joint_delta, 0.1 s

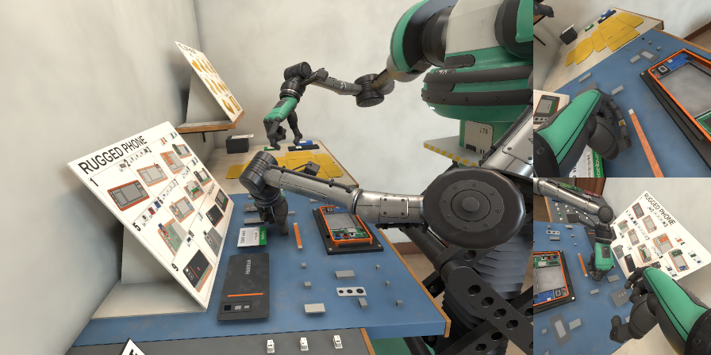R joints 18 64 -13 125 80 -69 -1, 407 -201 169, -11 11 -99, 74 67 0, 36, tips 15 12 112, 15 82 113, 7 44 74, -10 40 66, -22 39 59. L joints 39 11 -45 77 64 -78 -49, 433 -46 -4, -16 0 -99, 0 100 0, 3, tips 18 -33 106, 18 -59 108, 7 -43 74, -10 -41 66, -22 -39 59. Torso joints 286. Base. Camera 450 574 349, 3 -95 -32, -100 0 -8

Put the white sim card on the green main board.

R501500500500500500500501t500501500m500500500r500500500l500500500 L501500500500500498501499t500499499i500502500m500500497r500500497l501500497 B500500500
